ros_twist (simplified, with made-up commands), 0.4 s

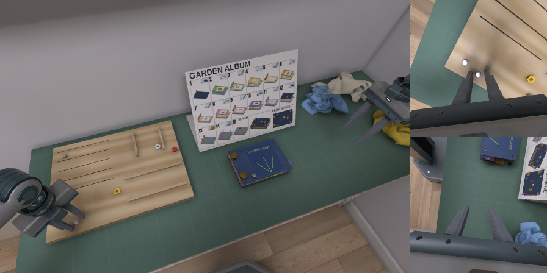R 469 -464 939, 0 26 -97, 100 0 0, 50. L 502 452 835, 0 0 -100, 64 -77 0, 30. Base. Camera 223 143 1522, 54 -19 -82, -32 -95 1

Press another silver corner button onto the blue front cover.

right_twist: {linear: {x: 0.000, y: 0.000, z: 0.000}, angular: {x: 0.00, y: 0.00, z: 0.00}}
right_gripper: {position: 0.050}
left_twist: {linear: {x: 0.000, y: 0.001, z: -0.002}, angular: {x: -0.01, y: -0.02, z: 0.00}}
left_gripper: {position: 0.000}
cmd_vel: {linear: {x: 0.000, y: 0.000}, angular: {z: 0.000}}
